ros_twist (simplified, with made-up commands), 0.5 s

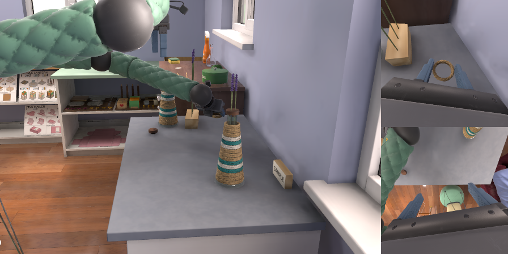R 739 -3 414, 0 0 -100, 0 -100 0, 110. L 1044 217 106, 57 59 -57, 72 -69 0, 50. Base. Camera 462 -1205 574, 29 90 -33, 95 -31 0

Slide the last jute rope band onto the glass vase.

right_twist: {linear: {x: 0.001, y: 0.001, z: 0.000}, angular: {x: 0.00, y: 0.00, z: 0.00}}
right_gripper: {position: 0.110}
left_twist: {linear: {x: -0.128, y: 0.105, z: 0.172}, angular: {x: 0.00, y: 0.00, z: -0.01}}
left_gripper: {position: 0.042}
cmd_vel: {linear: {x: 0.000, y: 0.000}, angular: {z: 0.000}}
